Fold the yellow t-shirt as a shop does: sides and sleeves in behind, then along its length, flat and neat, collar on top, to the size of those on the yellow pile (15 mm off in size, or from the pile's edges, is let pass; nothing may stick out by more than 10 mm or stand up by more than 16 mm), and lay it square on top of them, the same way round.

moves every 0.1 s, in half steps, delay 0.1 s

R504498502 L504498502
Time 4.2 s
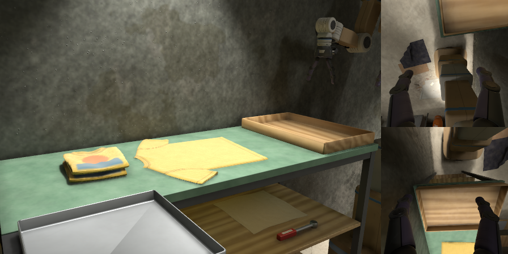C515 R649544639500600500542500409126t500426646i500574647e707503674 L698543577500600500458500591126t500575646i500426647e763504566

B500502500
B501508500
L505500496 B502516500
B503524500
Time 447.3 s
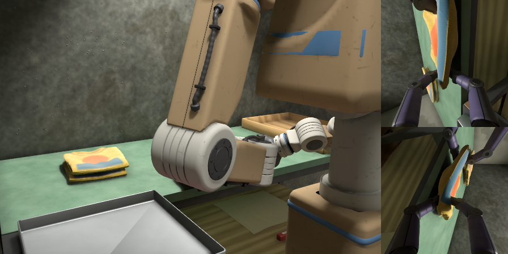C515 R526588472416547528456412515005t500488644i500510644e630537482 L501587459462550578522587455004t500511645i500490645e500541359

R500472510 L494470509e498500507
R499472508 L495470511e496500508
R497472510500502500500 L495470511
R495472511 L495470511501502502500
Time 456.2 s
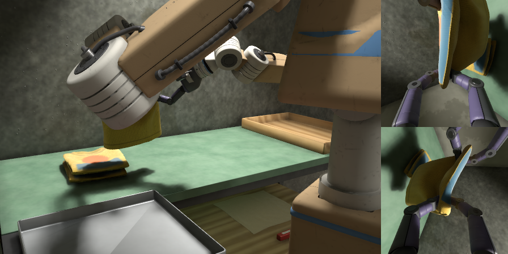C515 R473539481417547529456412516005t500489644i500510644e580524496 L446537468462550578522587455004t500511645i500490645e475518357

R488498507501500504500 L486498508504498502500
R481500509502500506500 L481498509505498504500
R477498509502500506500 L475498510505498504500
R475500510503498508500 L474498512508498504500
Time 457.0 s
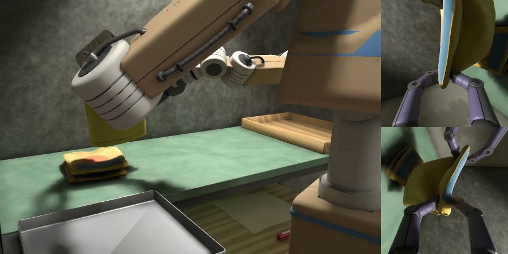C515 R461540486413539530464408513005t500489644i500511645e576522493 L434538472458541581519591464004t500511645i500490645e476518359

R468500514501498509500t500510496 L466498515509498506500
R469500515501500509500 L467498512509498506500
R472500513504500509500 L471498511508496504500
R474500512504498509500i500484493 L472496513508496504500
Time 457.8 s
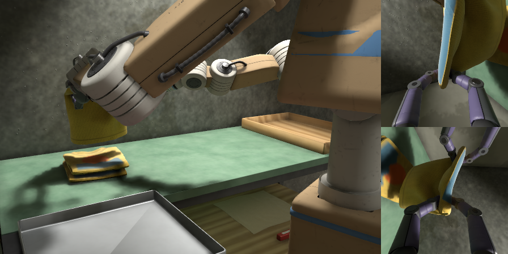C515 R448541491409527531474404509005t500489645i500510645e568517486 L420538478453529583514596474004t500511645i500490646e477519367

R497496502501500502500 L494496502
R501496502501500502500
L503496500
Rt500511495i500483492
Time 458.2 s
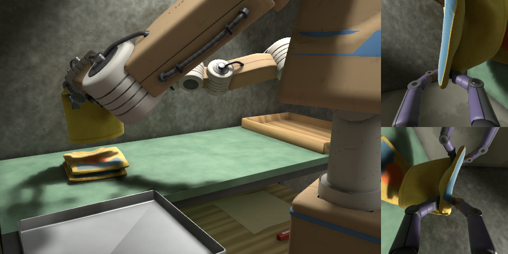C515 R446541492408526531475403508005t500489645i500511645e566516484 L419538478452528584514596476004t500511645i500490646e477519368

hold
hold
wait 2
R504494499e496500505 Le495500504
Re496506508 Le492504503
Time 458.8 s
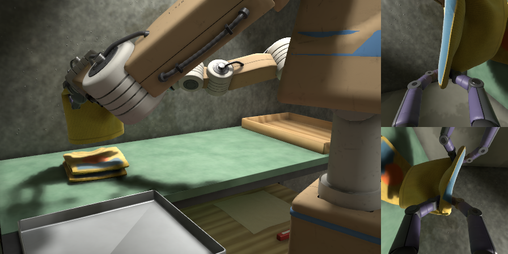C515 R446541492408526530475403508005t500489645i500511645e566516484 L419538478452528583514596476004t500511645i500490646e477519368

Re498512507 L503494500e492510503
Re498514507 Le494512505
Re497518510 Le492516503
Re497520510 Le492518503
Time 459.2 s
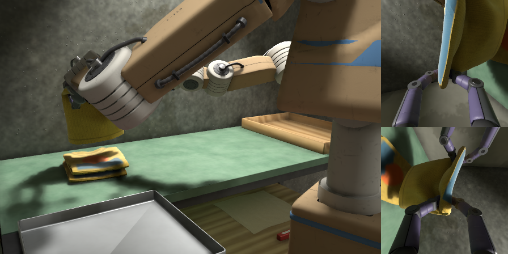C515 R446541492408526530475404508005t500489645i500511645e566518486 L419538478452528583514596476004t500511645i500490646e475521367

Re497524510 Le490520503
Re495524511 Le490520503
Re495526511 Le490524503
Re495528511 Le489524505
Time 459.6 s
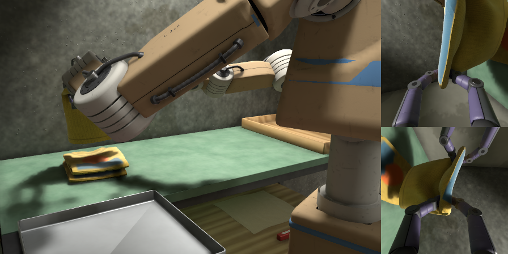C515 R446541492408526531475404508005t500489645i500511645e566524489 L419538478452528583514596476004t500511645i500490646e473525367

Re494530509 Le489526505
Re494530509 Le488524507
R504494502e493528508 Le488524507
Re493528508 Le489526508
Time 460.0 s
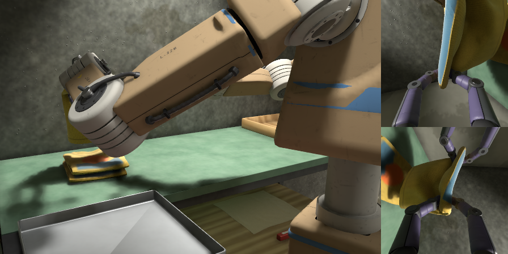C515 R446541492408526530475403508005t500489645i500511645e565531491 L419538478452528583514596476004t500511645i500490646e471531367

Re492526506 Le489524508
Re492528506 Le489522508
R504496499e491528504 Le488524511
Re491528504 Le488524511
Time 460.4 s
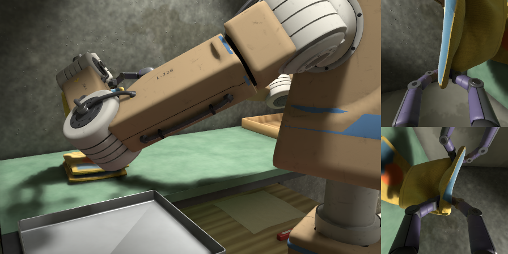C515 R446541492408526530475404508005t500489645i500511645e564537493 L419538478452528583514596476004t500511645i500490646e469537368

Re490528503 Le489522513
Re490528503 Le489520513
Re490526503 Le489520513
Re490526500 Le489520513
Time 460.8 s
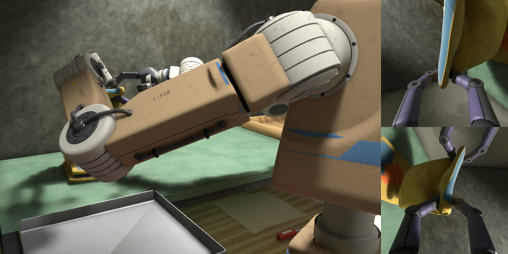C515 R446541492408526530475403508005t500489645i500511645e562544494 L419538478452528583514596476004t500511645i500490646e466542370

R504498499e490522500 Le491516511
Re492518499 L504498499e493514510
Re493512498 Le496510508
Re494510499 Le496508508
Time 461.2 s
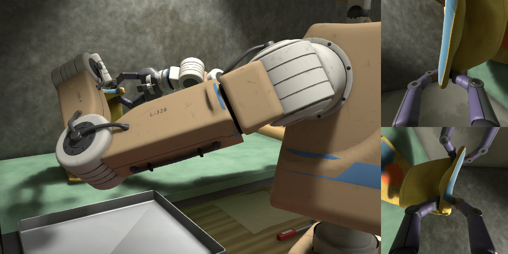C515 R446541492408526531475403508005t500489645i500511645e560549495 L419538478452528583514596476004t500511645i500490646e464546371

L503498500
R504500502e496508498 Le498506507
hold
hold
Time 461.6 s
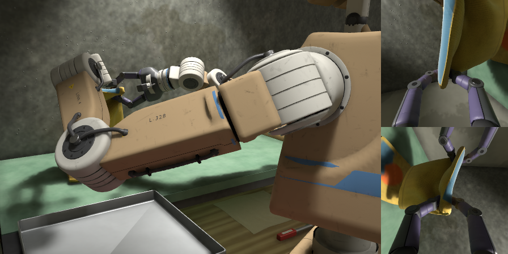C515 R446541492408526530475403508005t500489645i500511645e560551495 L419538478452528583514596476004t500511645i500490646e464547372

hold
hold
hold
hold
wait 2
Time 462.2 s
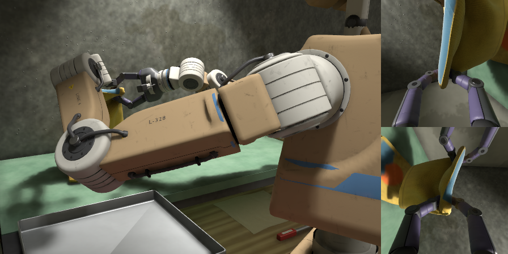C515 R446541492408526530475403508005t500489645i500511645e560551495 L419538478452528583514596476004t500511645i500490646e463547372

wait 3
R504496502 L501496502
R501496504 L501496504
R500498510501500502500 L499496508
R499498513 L497498512
R496498518 L495496516501498502500
